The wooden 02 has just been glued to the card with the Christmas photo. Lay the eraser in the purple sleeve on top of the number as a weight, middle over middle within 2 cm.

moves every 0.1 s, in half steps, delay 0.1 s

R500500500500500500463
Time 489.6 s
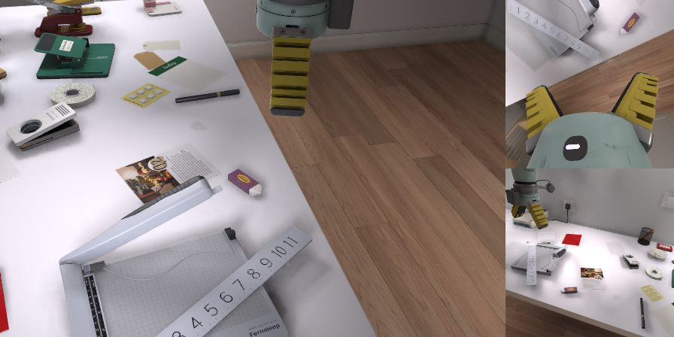C538 R513566371501600500505500600087e552514364

R497502505500504500500
R495504511500510500500
R489510524501518503500e483496481
R483516536503528504500e473498478
R477522549503534504500e461506488
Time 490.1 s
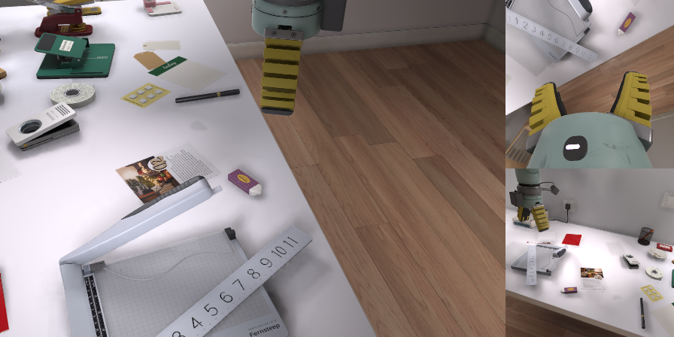C538 R511568374500600500514500599072e550514362

R475526563503536504500
R478530571502536505500
R482532576502536505500
R489532575503536504500
R496532571503538504500
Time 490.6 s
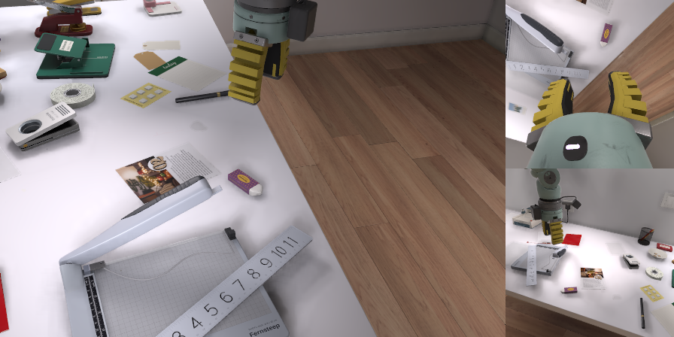C538 R505576391496600502545500589051e539517363

R502530561502538505500
R507524552504536506500
R508516535503530504500
R504510524501522503500
R502506514502512501500
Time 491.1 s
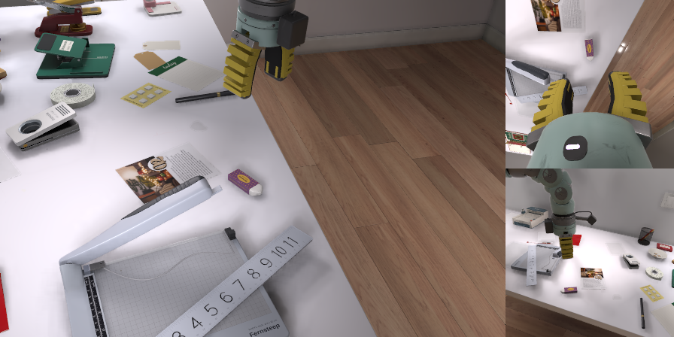C538 R506582404494600506570500571051e533521370

hold
hold
R501500498500500500500
R500504500
R500516500e498514499
R500530500e498530499
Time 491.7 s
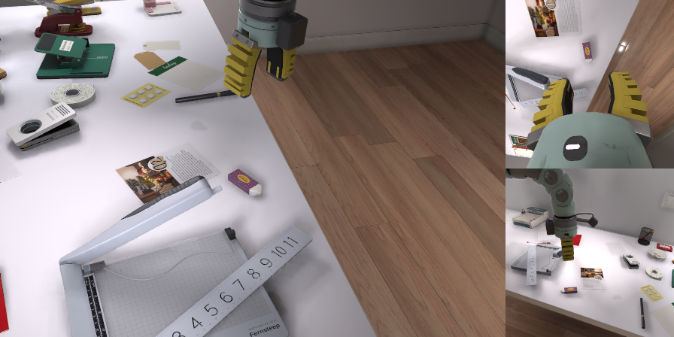C538 R506584405494600506573500569051e532522371

R501544498e500542500
R500552500e501546503
R500548500e499544502
R499542502e500542500
R499542502e500542500
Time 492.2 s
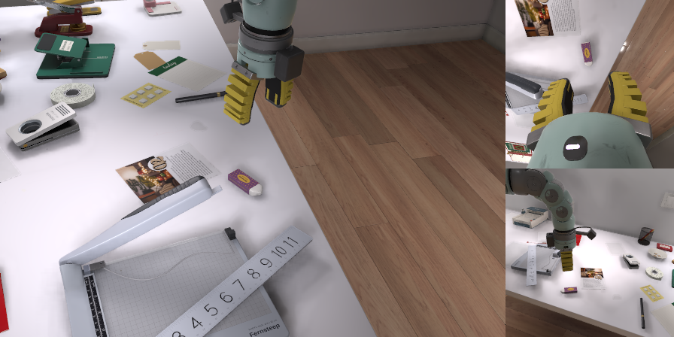C538 R506595405494600506573500569051e532531371

R500542500e500542500
R500538500e500540500
R499536502e500540500
R499540502e500542500
R500542500e500544500
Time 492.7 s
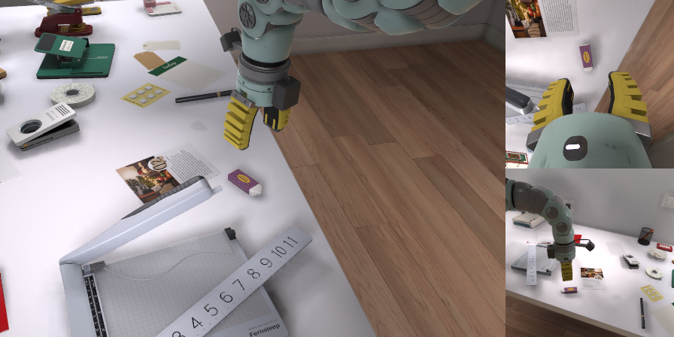C538 R506605405494600506573500569051e532542371

R501538498e501542498
R500524500e501532498
R500510500e498516499
hold
hold
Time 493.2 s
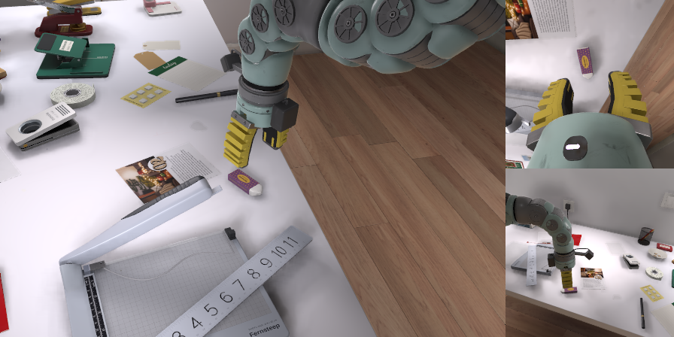C538 R506613406494600507573500569051e532551371

hold
hold
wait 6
R497512501
R492526503
R489544506
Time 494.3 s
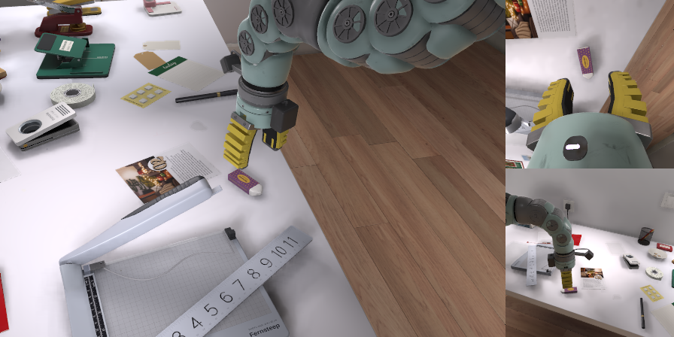C538 R505614405494600506573500569051e532551371

R486554511
R492556507
R498546504
R501530503
R499518502
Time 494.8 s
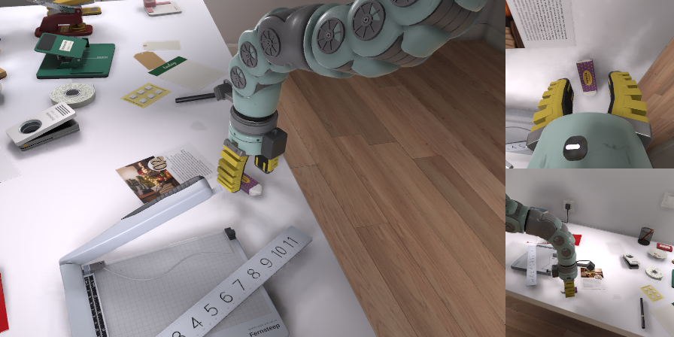C538 R503627406494600506572500569051e530556376

R499510497
R501504498
hold
hold
R500500500500502500463
hold
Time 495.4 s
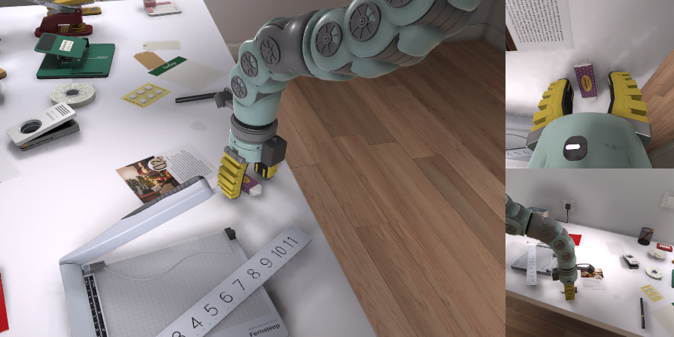C538 R503629407494600506573500569051e530557377

R500500500500500500500
hold
hold
hold
hold
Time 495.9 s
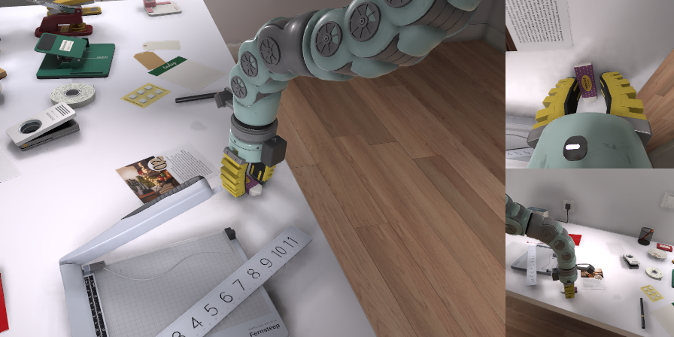C538 R503629407494600506573500569027e530557377

hold
R499500502
R500490500
R497476501500500500494
R492456498
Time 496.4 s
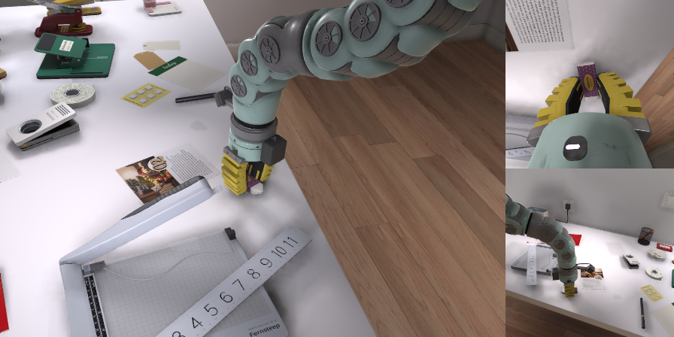C538 R503628407494600506573500569021e530557377

R479440503502500501500
R450440516501500503500
R424452531501500503500
R408472541503500504500
R406490540
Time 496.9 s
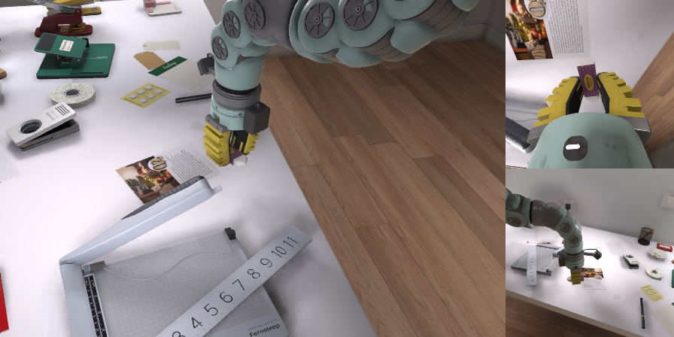C538 R493615410492599507573501568021e524552377

R406502540502500505500
R409508539502500505500
R428520530502502505500
R447530524502502505500
R472530513
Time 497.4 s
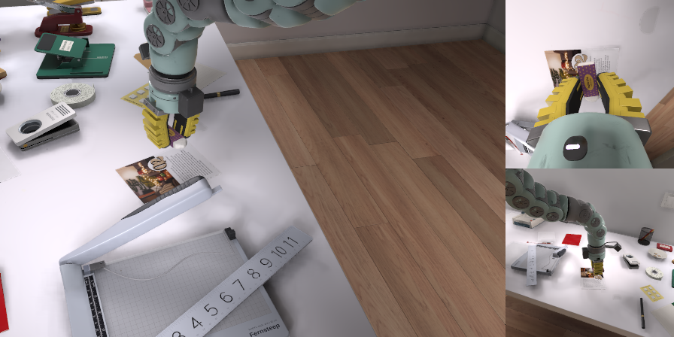C538 R470616419489599509573501569021e507548393

R487522509
R496512503
hold
hold
hold
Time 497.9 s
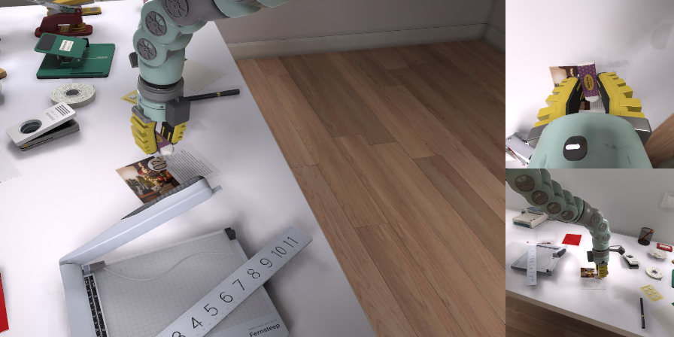C538 R465621421488599510573502569021e503547401

R501502498
hold
R499504497
R498508495
R496516494
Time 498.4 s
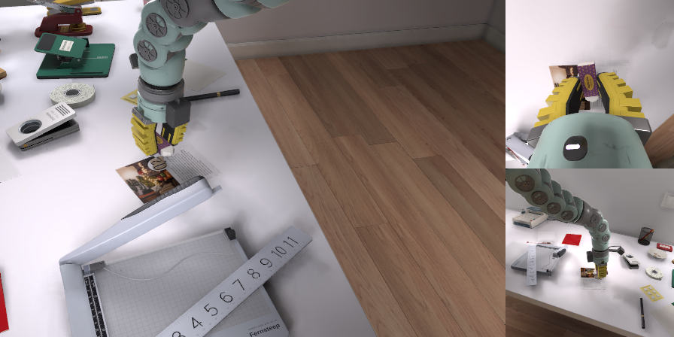C538 R465622420488599510573502569021e502547401

R494522493501500503500
R493522497e483496517
R497522496e478492518
R498514499e476486518
R498508499e480488510
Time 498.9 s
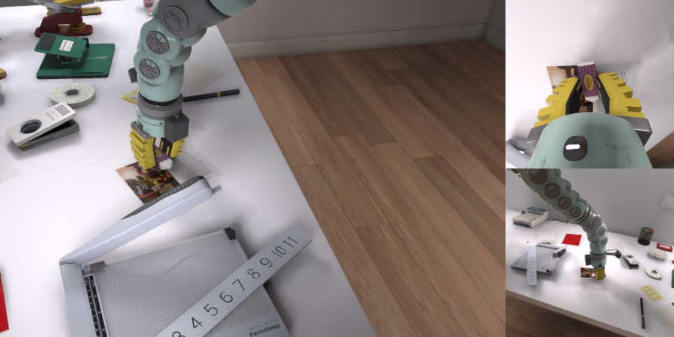C538 R465627419487599510572503569021e499546404

R498504499e485492504
Re491496500
hold
hold
R500502500500502500526
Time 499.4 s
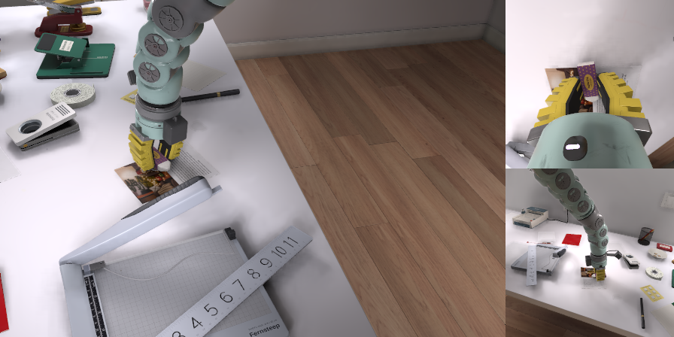C538 R464628419487599510572503569021e495544406

hold
R501502498
hold
hold
hold
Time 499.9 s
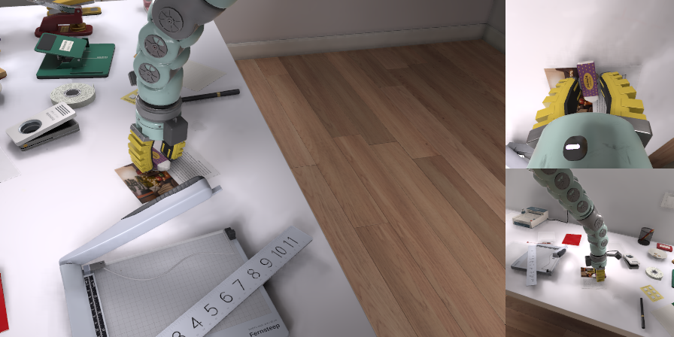C538 R465629419487599510573503568034e495544405

hold
R500500500
R502500501
R504496500e501490516
R502486501500500500540e499478526
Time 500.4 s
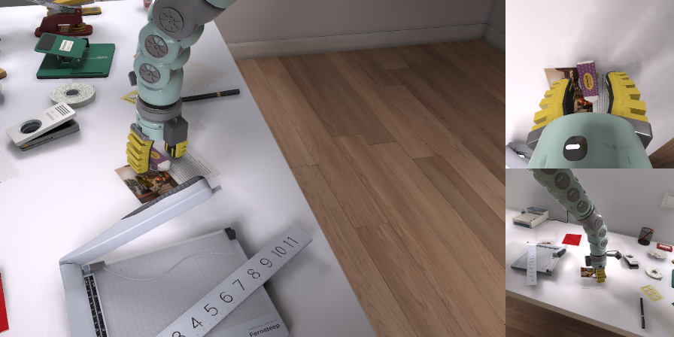C538 R465629419487599510573503568046e495544405

R498472504500500500540e492460536
R496460503500500500540e488450539
R501448503500500500540e491440538
R500432500500500500540e487422533
R500426500500500500533e482418525
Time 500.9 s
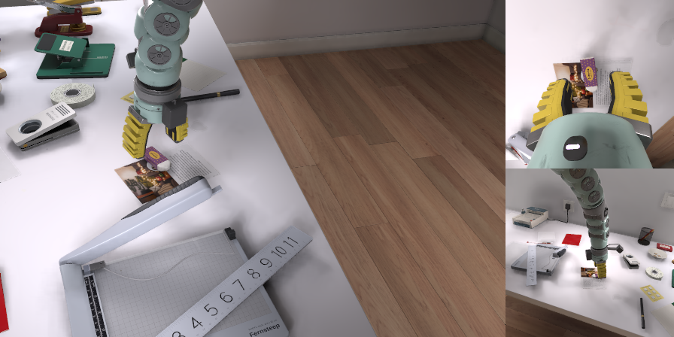C538 R464619418486599510573504569058e494534414

R504430502e493422514
R504446500e497442507
R503464499
R499480497
hold
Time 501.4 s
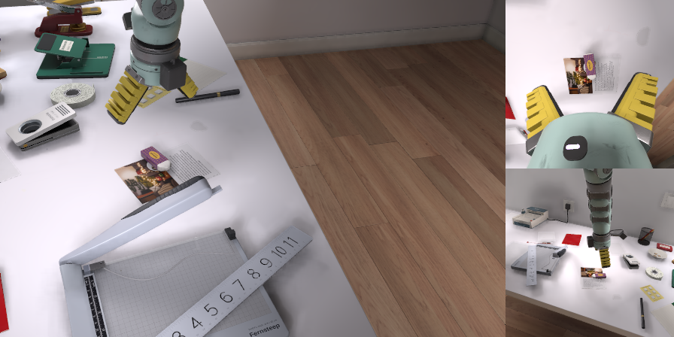C538 R465604419486599510573503569087e491516417

hold
R500500500
hold
hold
hold
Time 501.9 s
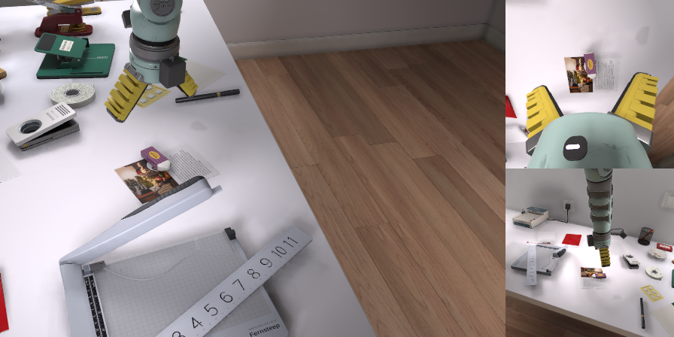C538 R465604419486599510573503569087e491515417

hold
hold
hold
hold
hold
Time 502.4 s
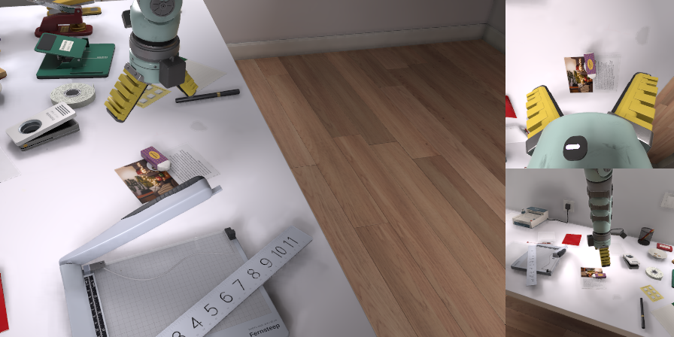C538 R465604419486599510573503569087e491515417

done
